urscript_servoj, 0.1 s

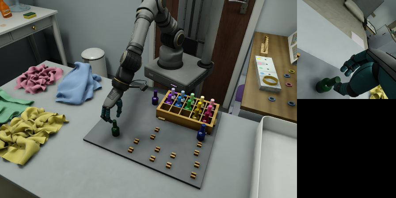R joints 2 34 25 88 -49 34 55, 602 133 888, 0 0 -100, 100 -8 0, 24, tips 13 21 105, 20 57 105, 5 58 105. Torso joints 472. Base. Camera 948 589 1439, -59 -50 -64, -65 76 1
servoj([0.0418, 0.5911, 0.4381, 1.5298, -0.8592, 0.5866, 0.9550])
rq_move(179)
set_thumb([0.013, 0.021, 0.105])
set_index([0.020, 0.057, 0.105])
set_middle([0.005, 0.058, 0.105])
set_torso([0.472])
set_base([0.000, 0.000, 0.0000])

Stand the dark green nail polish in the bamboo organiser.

servoj([0.0347, 0.6001, 0.4252, 1.5388, -0.8732, 0.5694, 0.9722])
rq_move(190)
set_thumb([0.013, 0.025, 0.105])
set_index([0.020, 0.055, 0.105])
set_middle([0.005, 0.055, 0.105])
set_base([0.000, 0.000, -0.0005])
